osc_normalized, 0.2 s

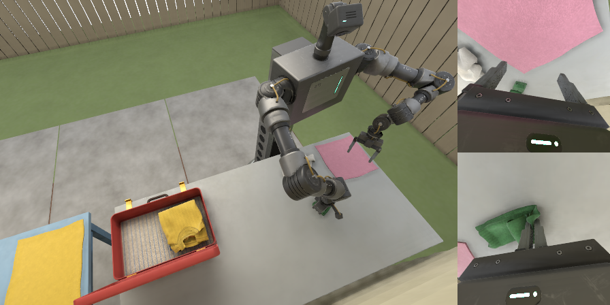R 468 -157 21, -2 11 -99, 16 -98 -11, 5. L 360 186 111, 16 -34 -93, 91 42 0, 104. Base. Camera 626 -744 1146, -51 26 -82, 49 87 -3

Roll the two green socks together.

[0.000, 0.001, 0.020, -0.019, 0.001, 0.007, 0.93, 0.000, 0.000, 0.000, 0.000, 0.000, 0.000, -0.89, 0.000, 0.000, 0.000]
